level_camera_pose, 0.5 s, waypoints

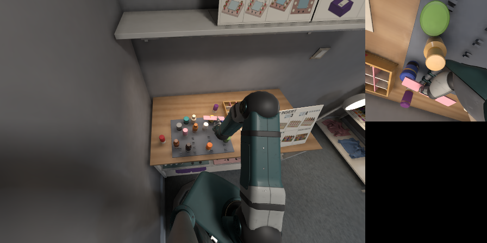R 263 776 496, 20 14 97, -20 97 -10, 0, tips 15 40 124, 23 53 125, 6 56 125. Base. Head 35 58. Camera 850, 0 85 53, 100 0 0
R566694374520514597480597490000t500500500i500500500m500500500 B500500500 E500500

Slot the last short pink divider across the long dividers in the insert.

R566683374520514597480597490000t502514494i498492497m500493497
